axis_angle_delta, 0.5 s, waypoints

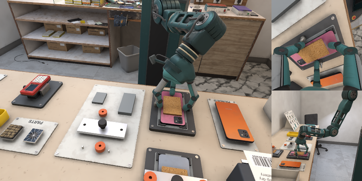R 426 215 835, 0 0 -100, -73 69 0, 75, tips 0 -47 152, 39 23 152, -40 23 152. Base. Camera 891 276 1208, -74 -31 -60, -41 91 3

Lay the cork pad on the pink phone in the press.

position: 0.3 -0.2 2.9; rotation: 0.42 0.41 -0.81 0.3; gripper: 8.3; thumb: 0.0 -0.2 0.0; index: 0.6 0.3 0.1; middle: -0.3 0.2 0.1
base: 0.0 0.0 0.0
